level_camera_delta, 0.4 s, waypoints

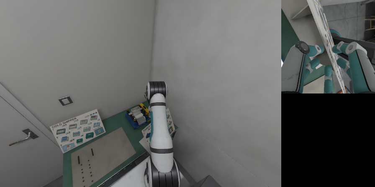R 160 771 618, 33 87 -36, -51 -15 -85, 41, tips 0 -29 146, 27 -9 147, 17 23 147, -17 23 147, -27 -9 147. Base. Camera 1035, 0 60 80, 100 0 0

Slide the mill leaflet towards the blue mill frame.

R504512496500500500485t500508500i492503500m495494500r505494500l508502500 B500500500
